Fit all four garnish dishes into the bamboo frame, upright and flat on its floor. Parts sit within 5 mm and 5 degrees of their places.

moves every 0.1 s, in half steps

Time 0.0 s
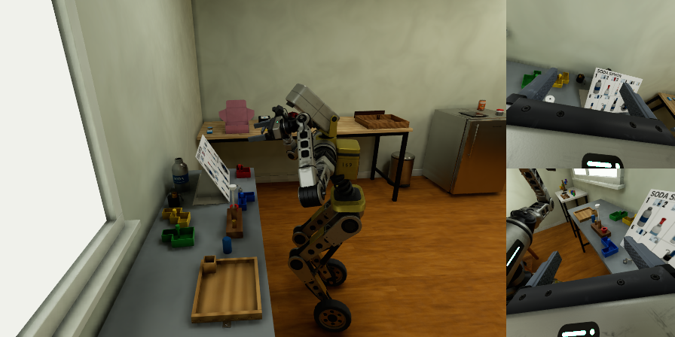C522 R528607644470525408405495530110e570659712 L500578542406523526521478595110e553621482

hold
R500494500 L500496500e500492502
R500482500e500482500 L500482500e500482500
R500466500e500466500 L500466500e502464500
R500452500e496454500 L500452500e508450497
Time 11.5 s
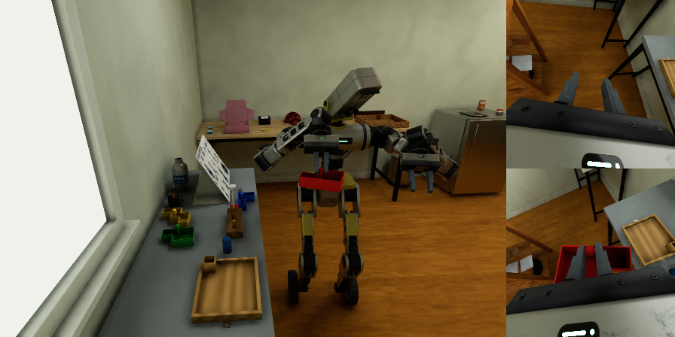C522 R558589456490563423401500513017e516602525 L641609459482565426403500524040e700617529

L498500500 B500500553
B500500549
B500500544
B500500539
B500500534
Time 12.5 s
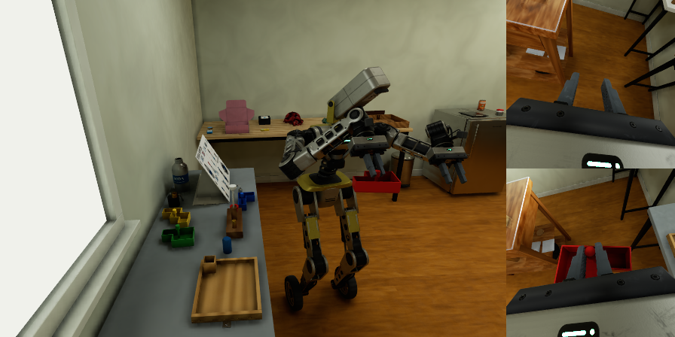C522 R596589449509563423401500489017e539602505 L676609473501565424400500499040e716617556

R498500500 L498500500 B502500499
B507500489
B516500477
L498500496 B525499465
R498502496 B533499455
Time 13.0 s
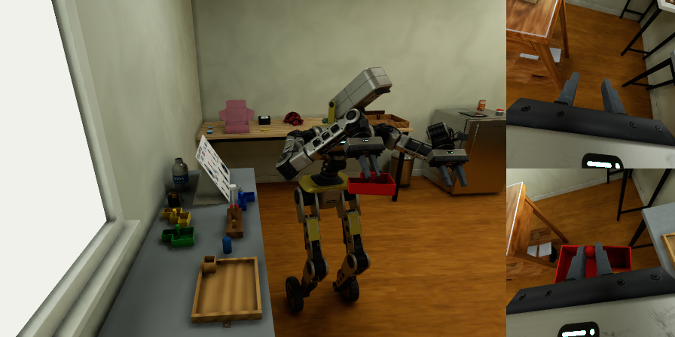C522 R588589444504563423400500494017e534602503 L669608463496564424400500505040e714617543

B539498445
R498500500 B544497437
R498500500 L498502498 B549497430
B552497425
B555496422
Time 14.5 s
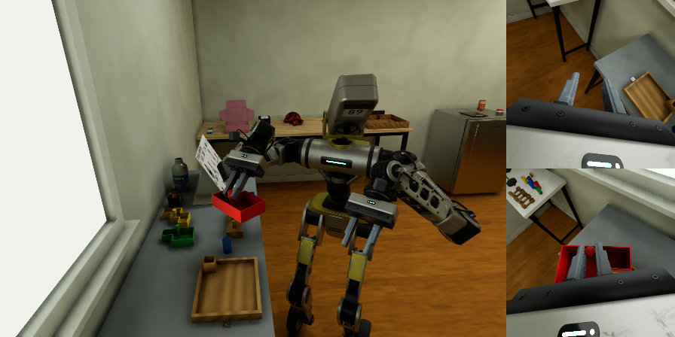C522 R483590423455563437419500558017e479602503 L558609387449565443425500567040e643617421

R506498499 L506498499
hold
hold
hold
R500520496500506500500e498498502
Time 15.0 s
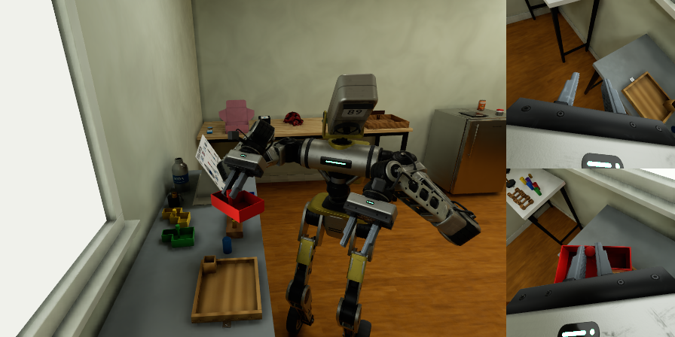C522 R483589422455563437419500559017e479602503 L558609386449565443426500567040e643617420

R501544492500514500500e496500504
R501568490500520500500e495496507
R501582488500524500500e496494504
R501590490500528500500e498490502
R503596492500530498500e505486491
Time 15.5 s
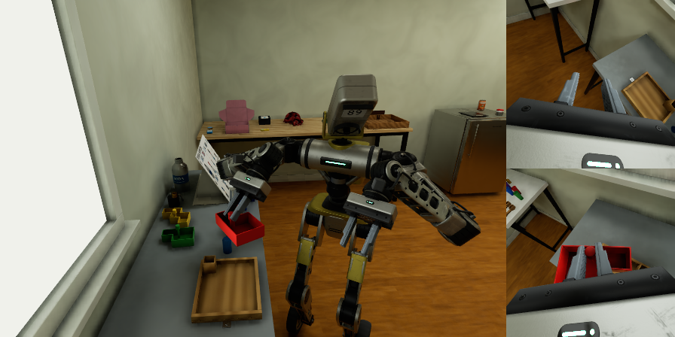C522 R484608420443563447432500573017e478601504 L558608386449565443426500567040e643617420

R501596492502530498500e508488485
R499596494502530500500e514490478
R498596496500530500500e517494474
R498596498500530500500e523508471
R496592502500528500500e525518471
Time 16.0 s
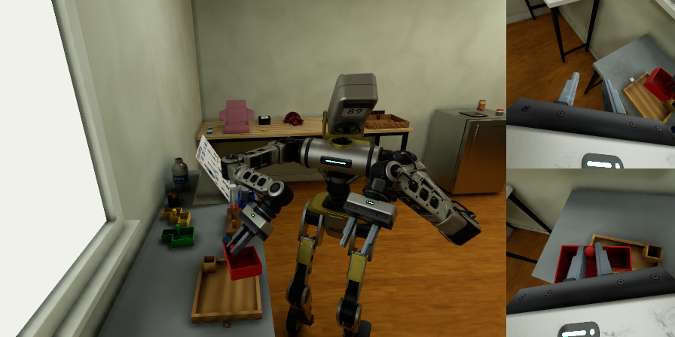C522 R483634418431563465455500589017e483600498 L558609386449565443426500567040e643617420

R494584505500526500500e524524475
R494566505500520500500e520522480
R494550505500514500500e513516489
R496524502e506504495
hold
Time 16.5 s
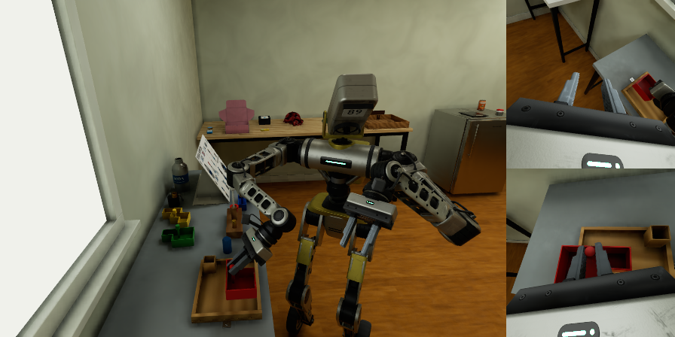C522 R481650419426563477470500595017e487604494 L558608386449565443426500567040e643617420

R502500500500500498500
hold
R496500500
R476502505
R449508508500502500500
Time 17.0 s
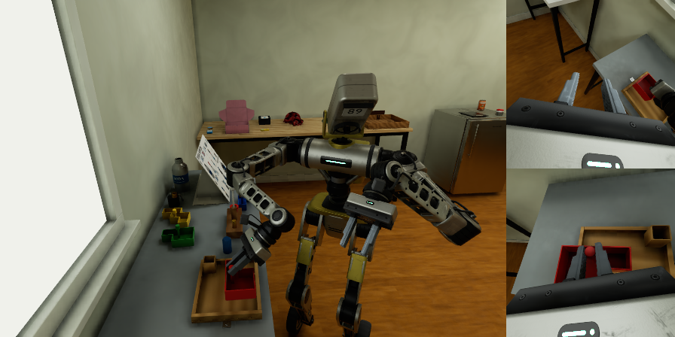C522 R480650419426564477470500595017e486604495 L558609386449565443426500567040e643617420

R420516509
R409526510500502500500
R420538509500502500500
R446548506500502500500
R474548503
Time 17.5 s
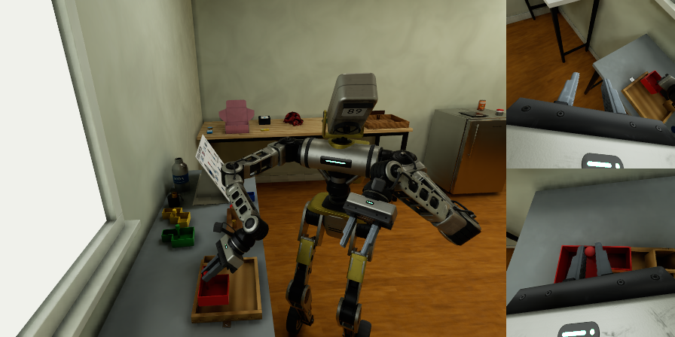C522 R460659421426564479472500596017e481608501 L558609386449565443426500567040e643617420

R492540501
R500534500
R502528500
R500518502
hold
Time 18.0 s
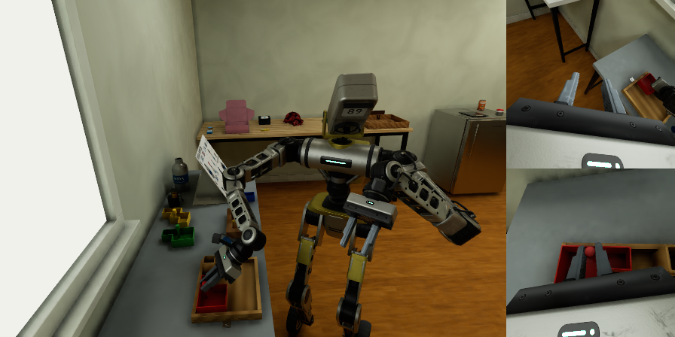C522 R459667421426564479472500596017e482612500 L558609386449565443426500567040e643617420

hold
hold
R500500500500500500511
hold
hold
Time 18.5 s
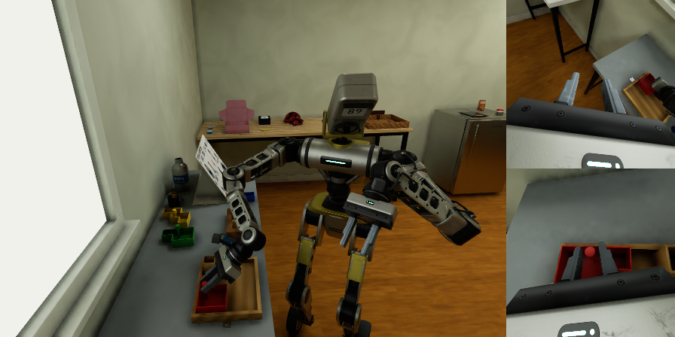C522 R459667422426564479472500596028e482612501 L558609386449565443426500567040e643617420

hold
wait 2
R512478503
R521454510
R514438535500502500500
R498436561500506500512
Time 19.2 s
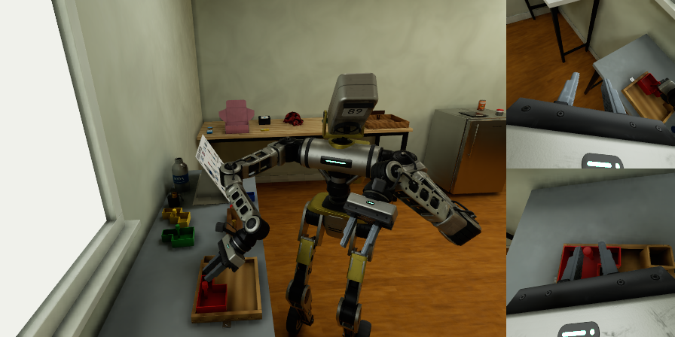C522 R462657427426564479473500596030e480608503 L558609386449565443426500567040e643617420

R478444581500506500500e453462567
R466458592502506500500
R454470599502506500500
R452474600502506498500
R450478600502506498500
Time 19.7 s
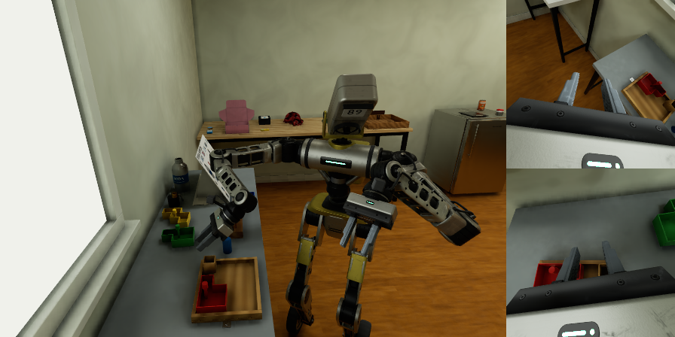C522 R452647452425564483478500598040e468602525 L558608386449565443426500567040e643617420

R450484600500506500500
R450488600500506500500
R450490600502506500500
R450492600502508500500
R450496600500508500500
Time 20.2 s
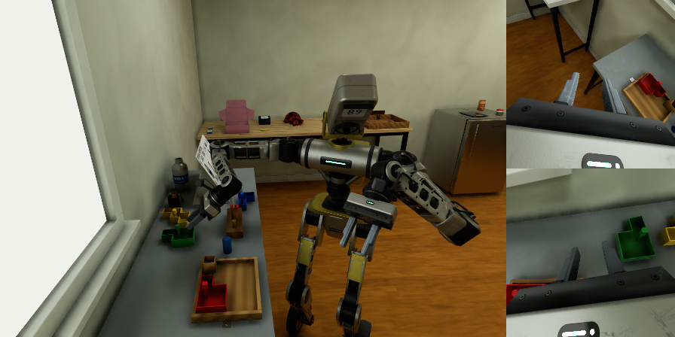C522 R438644478425565488484499599040e465600552 L558609386449565443426500567040e643617420

R450500600500506500500
R450502600500506500500
R452504600500506500500
R455508601500506500500
R455512601502506500500
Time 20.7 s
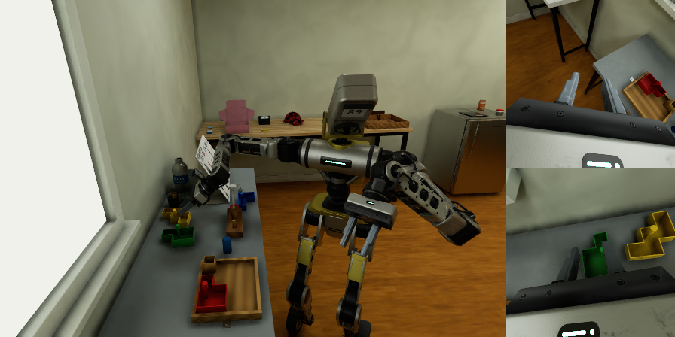C522 R425646505424565492489500599040e471600579 L558609386449565443426500567040e643617420

R453514602500506500500
R454518599500506500500e546504572 Le500500500
R457522601500506500500
R458524597500506500500
R462524593500506500500
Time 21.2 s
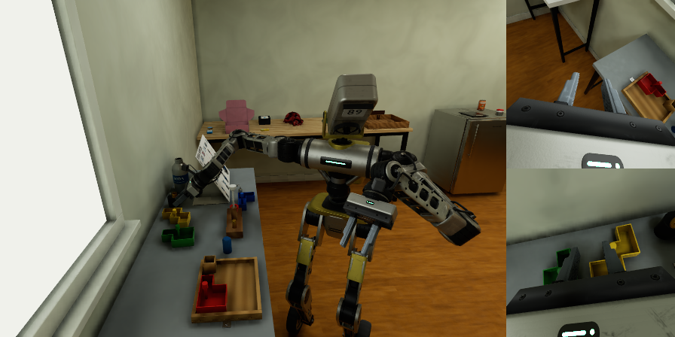C522 R413651532424565496494499600040e484600597 L558609386449565443426500567040e643617420

R469520572500506500500
R479516552
R489510527
hold
R500500500
hold
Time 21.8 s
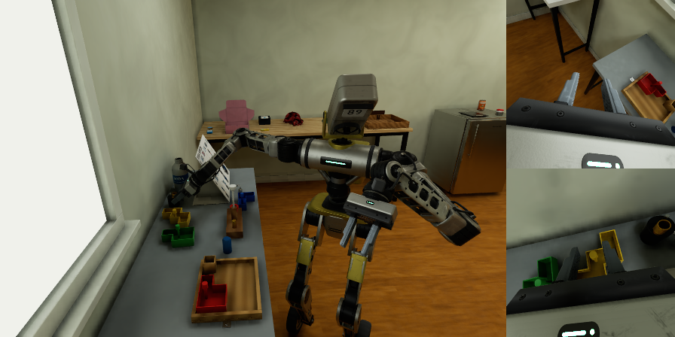C522 R410654541424565498496499600040e488600602 L558609386449565443426500567040e643617420

R500502500
R502520498
R502540496
R494554497500502502500
R486558498
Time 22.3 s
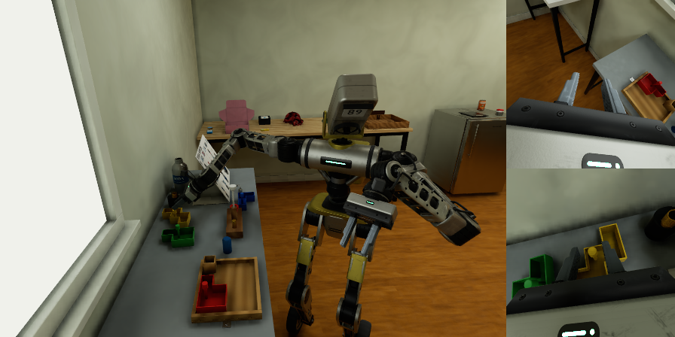C522 R409663541423564498497499600040e486600600 L558609386449565443426500567040e643617420

R484548498
R486532498
R492516499
hold
hold
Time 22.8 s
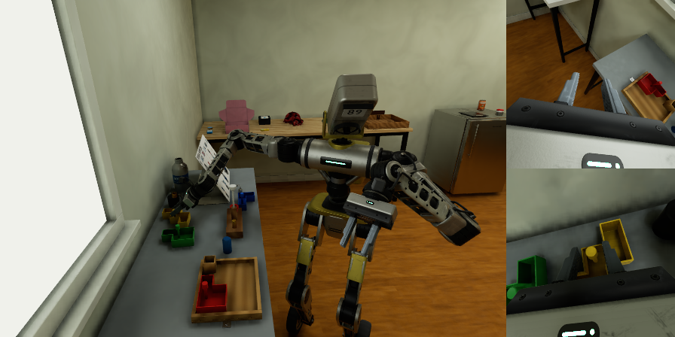C522 R406669540423564498497499600040e482600596 L558609386449565443426500567040e643617420

R500498500500500500460
hold
hold
R500500500
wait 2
R500476500e511506511
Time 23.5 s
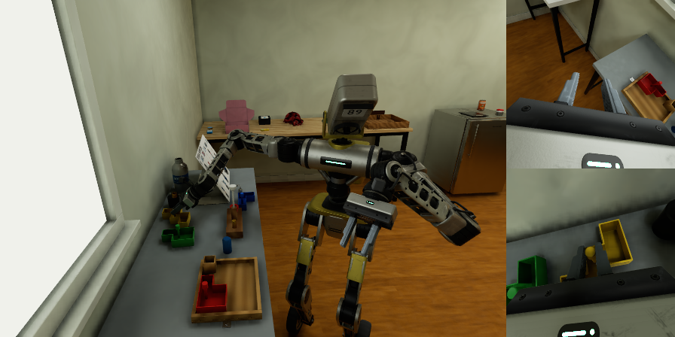C522 R406669540423564498497499600017e482600596 L558609386449565443426500567040e643617420

R502448498
R508426485
R521420468
R534430442
R544446423
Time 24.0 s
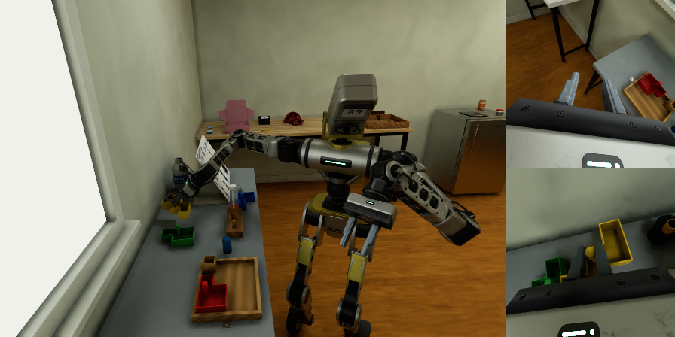C522 R410652534423564498497499600017e484601598 L558609386449565443426500567040e643617420

R549460412
R553470410
R554478408
R554482408
R554486408
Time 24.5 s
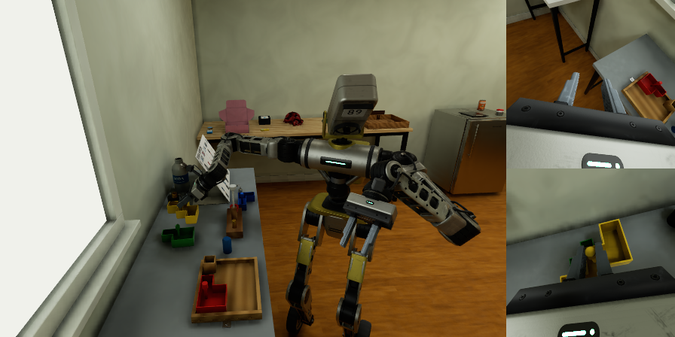C522 R425644510423564498497499600017e473600582 L558609386449565443426500567040e643617420

R554490408
R554492406e465492401 Le498500500
R554494406
R554496406
R556500407
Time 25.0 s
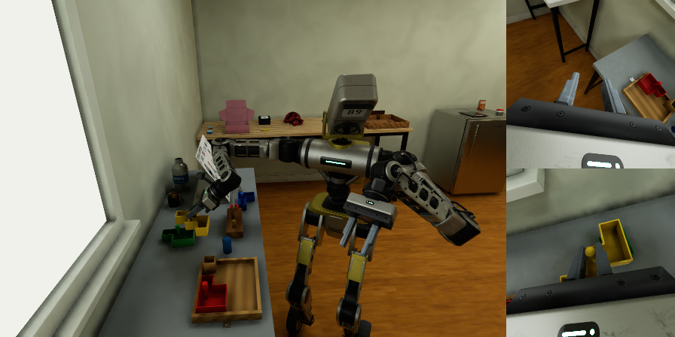C522 R439642485423564499498499600017e465599555 L558609386449565443426500567040e643617420

R554500408
R554502408
R556504405e512500390
R556506405e524486391 Le500500500
R554506406498500500500e533484394
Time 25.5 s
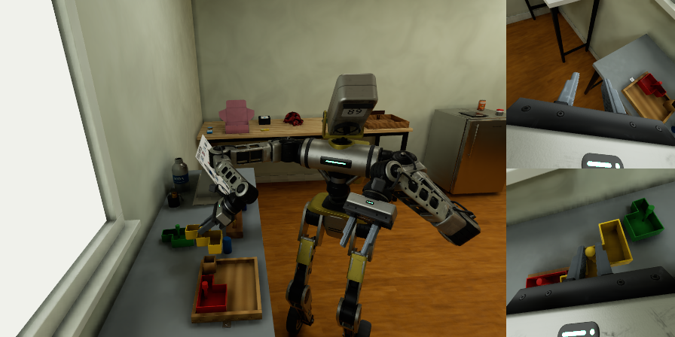C522 R454643460423564499498499600017e468599526 L558609386449565443426500567040e643617420

R554504408e543480395
R555506410e548480404
R551504416
R541504433
R529502451500500500500
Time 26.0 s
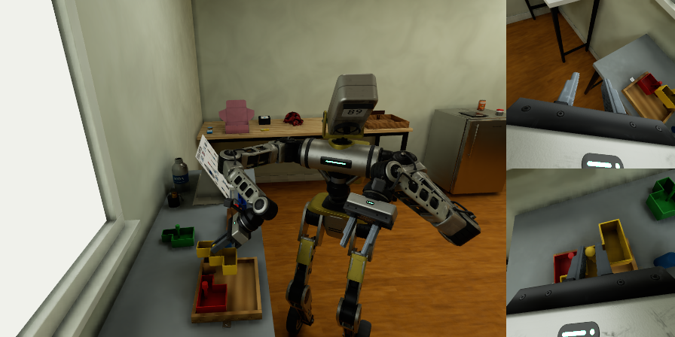C522 R468644437423564499498500600017e480596502 L558609386449565443426500567040e643617420

R515502474
hold
hold
hold
R500522500
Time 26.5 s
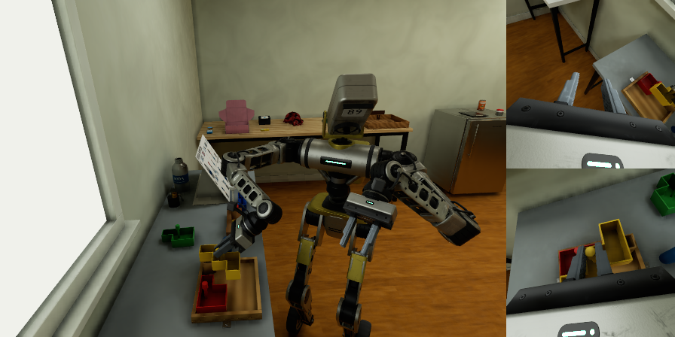C522 R470645434423564499498500600017e482597499 L558609386449565443426500567040e643617420

R498544500
R498552500502500500500
R500546500
R502540500
R500538500
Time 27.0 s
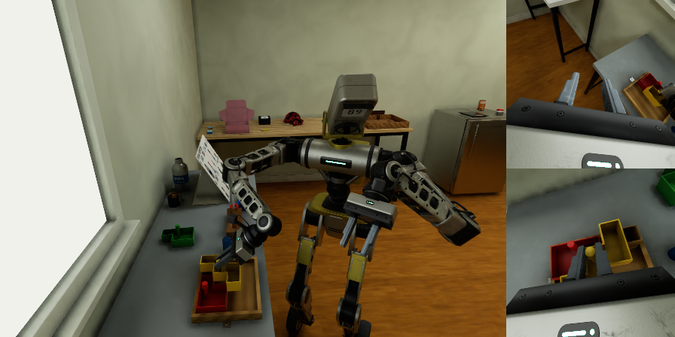C522 R470656434423564499498499600017e483603498 L558609386449565443426500567040e643617420

R500538500
R500538500
R500534500
R500528500
R502516500
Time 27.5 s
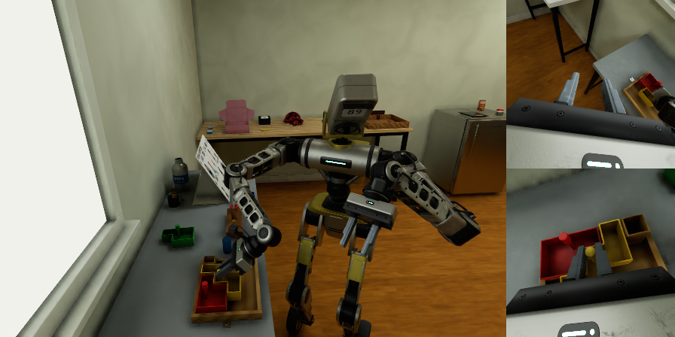C522 R469666434423564499498499600017e484608497 L558609386449565443426500567040e643617420

hold
hold
hold
hold
R498500500500502500511
hold
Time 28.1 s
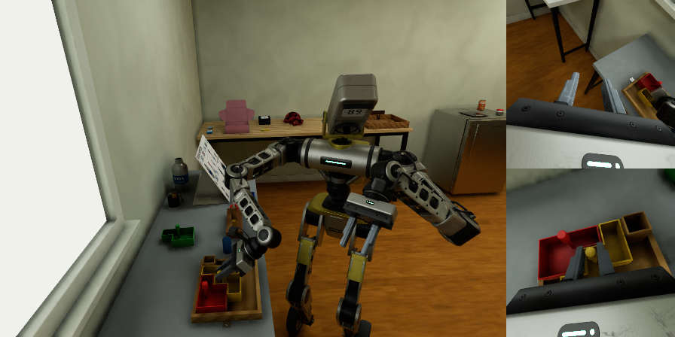C522 R469667434423564500499499600028e485608497 L558609386449565443426500567040e643617420

hold
hold
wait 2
R512478501
R526452501500498500500
R534426502500488496500
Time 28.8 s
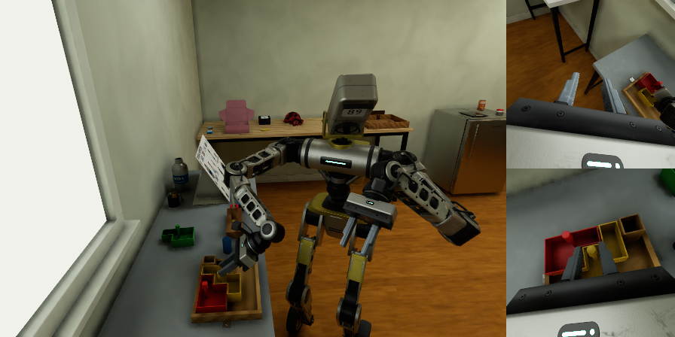C522 R473660434424564499497499600028e484606497 L558609386449565443426500567040e643617420

R535412504501480494512
R529402509501474492500e472436535
R524398516501472492500
R516394520501472492500
R512396521503472492500
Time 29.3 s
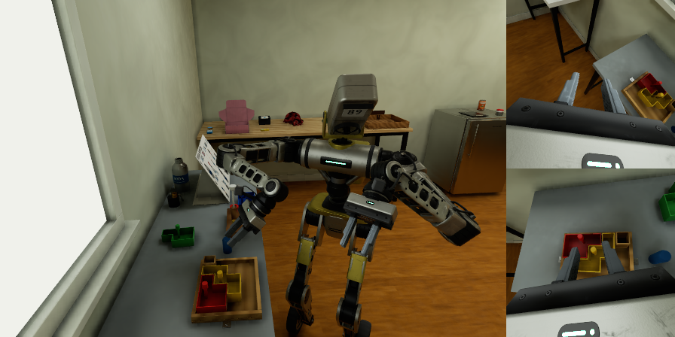C522 R480633438431570481473500596040e477591506 L558609386449565443426500567040e643617420

R508400521503472492500
R508406521503474492500
R506424519501478494500
R505446513502484496500
R503472506
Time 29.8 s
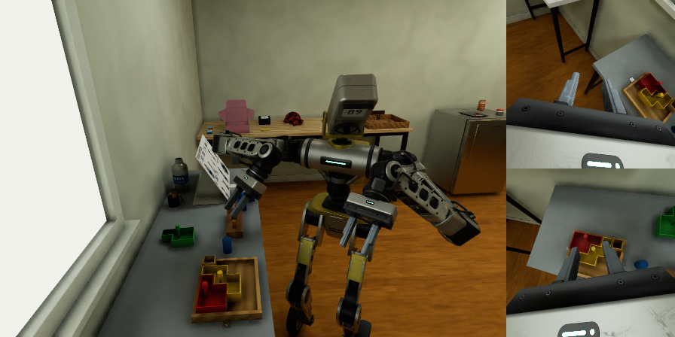C522 R482613442440574469454500589040e473582517 L558609386449565443426500567040e643617420

hold
R498500500
R498500500500500500500
hold
hold
B500500495
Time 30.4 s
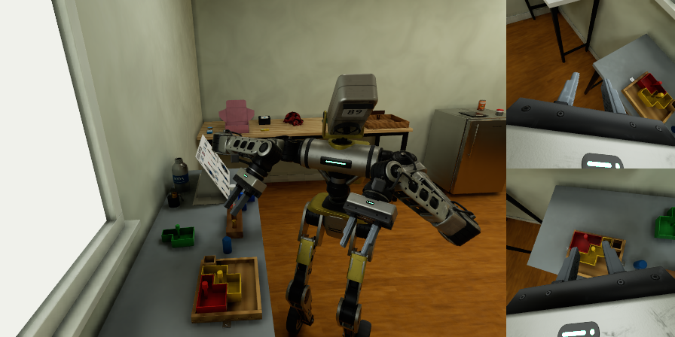C522 R482612442440574469454500589040e473581518 L558609386449565443426500567040e643617420

B500500487
B500500477
L498500500 B500500467
R498502502 B500500457
B500500449
